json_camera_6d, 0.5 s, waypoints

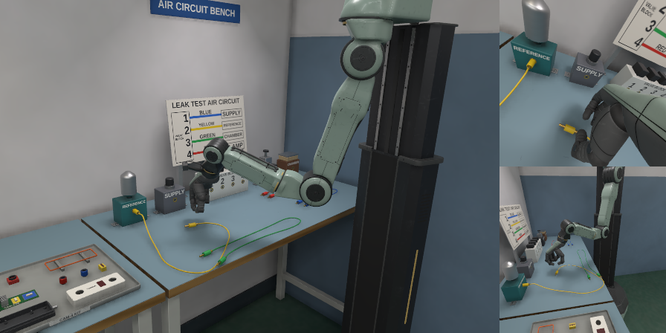R -191 165 1361, -8 99 6, -37 -9 93, 12, tips 22 34 128, 24 78 130, 8 52 89, -13 48 80. Base. Camera 1413, 3 -96 -28
{"arm": {"position": [-0.191, 0.165, 1.361], "rotation": [-0.927, -0.055, -0.372, -0.366, -0.089, 0.926], "gripper": 0.012, "thumb": [0.022, 0.034, 0.128], "index": [0.024, 0.078, 0.130], "middle": [0.008, 0.052, 0.089], "ring": [-0.013, 0.048, 0.080]}, "base": [0.000, 0.000, 0.000]}

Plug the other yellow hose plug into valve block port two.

{"arm": {"position": [-0.181, 0.179, 1.366], "rotation": [-0.880, -0.034, -0.475, -0.468, -0.120, 0.876], "gripper": 0.013, "thumb": [0.021, 0.034, 0.128], "index": [0.024, 0.078, 0.130], "middle": [0.008, 0.052, 0.089], "ring": [-0.013, 0.048, 0.079]}, "base": [0.000, 0.000, 0.000]}
